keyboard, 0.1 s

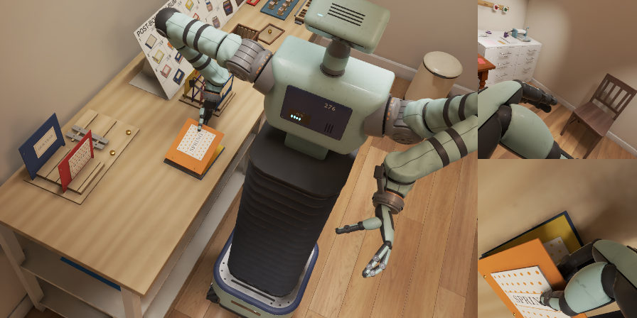R 0 1244 1162, -22 21 -95, 5 98 21, 1, tips 12 31 105, 20 45 105, 5 44 106. L 330 824 467, -81 44 -38, -46 -9 88, 81, tips 13 10 103, 18 -89 104, 3 -89 105. Base. Camera 1322, 9 76 64, 99 -11 0

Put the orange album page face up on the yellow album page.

R> d1 w1 x1
